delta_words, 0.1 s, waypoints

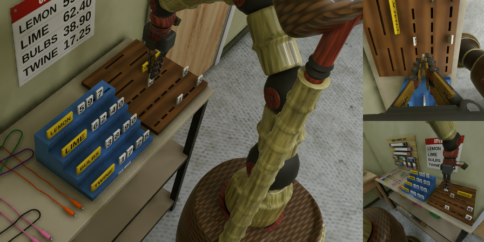R 102 1165 1178, 1 100 1, 82 0 -57, 5. Camera 1302, 13 76 64, 99 -17 0

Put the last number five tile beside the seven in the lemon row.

R left 82 up 38 near 58 tipaway 0 close 5
